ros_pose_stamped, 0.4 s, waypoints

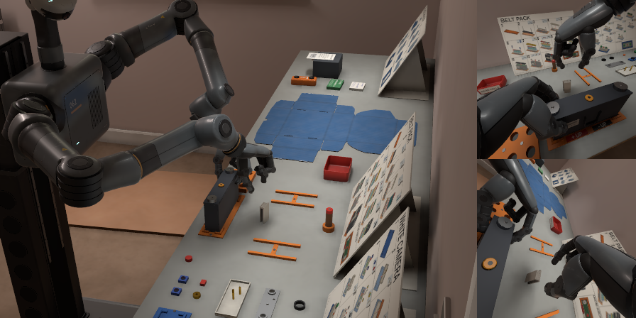R 618 -35 965, 23 -6 -97, 54 84 7, 25, tips 17 16 123, 26 70 125, 6 44 75, -13 40 66. L 516 49 918, -1 -50 -86, -100 3 -1, 34, tips 17 -19 123, 26 -70 124, 6 -69 124, -14 -43 56. Base. Camera 929 -1412 1789, -23 85 -47, 97 24 -3
right_pose: {position: {x: 0.6183, y: -0.0348, z: 0.9650}, orientation: {x: 0.284, y: 0.951, z: 0.003, w: 0.121}}
right_gripper: {position: 0.0248}
right_thumb: {thumb_x: 0.0165, thumb_y: 0.0156, thumb_z: 0.1234}
right_index: {index_x: 0.0256, index_y: 0.0698, index_z: 0.1246}
right_middle: {middle_x: 0.0056, middle_y: 0.0439, middle_z: 0.0747}
right_ring: {ring_x: -0.0131, ring_y: 0.0404, ring_z: 0.0664}
left_pose: {position: {x: 0.5159, y: 0.0489, z: 0.9177}, orientation: {x: 0.670, y: -0.695, z: 0.184, w: 0.186}}
left_gripper: {position: 0.0337}
left_thumb: {thumb_x: 0.0166, thumb_y: -0.0193, thumb_z: 0.1234}
left_index: {index_x: 0.0256, index_y: -0.0695, index_z: 0.1244}
left_middle: {middle_x: 0.0056, middle_y: -0.0694, middle_z: 0.1242}
left_ring: {ring_x: -0.0136, ring_y: -0.0430, ring_z: 0.0563}
base: {forward: 0.0000, left: 0.0000, turn_left: 0.000}

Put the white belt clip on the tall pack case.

right_pose: {position: {x: 0.6289, y: -0.0285, z: 0.9384}, orientation: {x: 0.252, y: 0.959, z: 0.003, w: 0.131}}
right_gripper: {position: 0.0232}
right_thumb: {thumb_x: 0.0168, thumb_y: 0.0185, thumb_z: 0.1235}
right_index: {index_x: 0.0260, index_y: 0.0731, index_z: 0.1251}
right_middle: {middle_x: 0.0056, middle_y: 0.0439, middle_z: 0.0755}
right_ring: {ring_x: -0.0131, ring_y: 0.0405, ring_z: 0.0673}
left_pose: {position: {x: 0.5159, y: 0.0488, z: 0.9156}, orientation: {x: 0.671, y: -0.694, z: 0.183, w: 0.186}}
left_gripper: {position: 0.0189}
left_thumb: {thumb_x: 0.0203, thumb_y: -0.0513, thumb_z: 0.1135}
left_index: {index_x: 0.0246, index_y: -0.0546, index_z: 0.1203}
left_middle: {middle_x: 0.0056, middle_y: -0.0526, middle_z: 0.1173}
left_ring: {ring_x: -0.0134, ring_y: -0.0425, ring_z: 0.0566}
